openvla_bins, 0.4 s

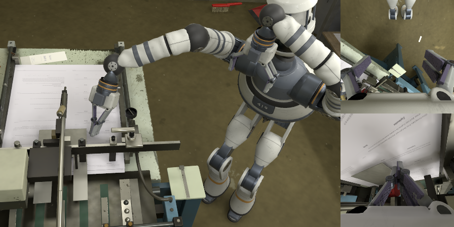R -253 56 1313, -32 91 24, 91 37 -18, 0. L 247 -108 1245, -13 68 72, 80 50 -32, 120. Camera 1863, 13 -68 -72

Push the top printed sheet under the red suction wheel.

125 114 143 128 128 128 1 128 128 128 128 128 128 255
